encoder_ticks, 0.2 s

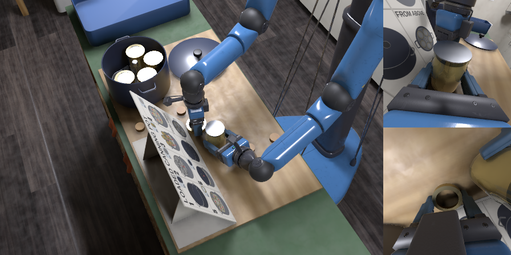R joints -20 27 67 0 -94 -141, 567 -34 26, 0 0 -100, 32 95 0, 68. L joints 8 16 61 72 -84 78, 547 69 50, 16 -93 -32, -99 -17 0, 67. Torso joints 785. Base. Camera 941 781 1288, -23 -53 -82, -87 48 -6
1815,2360,2806,2048,981,448,68,2140,2228,2743,2868,1091,2938,67,785,0,0,2048

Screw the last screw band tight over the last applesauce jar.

1815,2357,2863,2045,932,436,58,2139,2227,2744,2866,1091,2938,57,785,0,0,2048
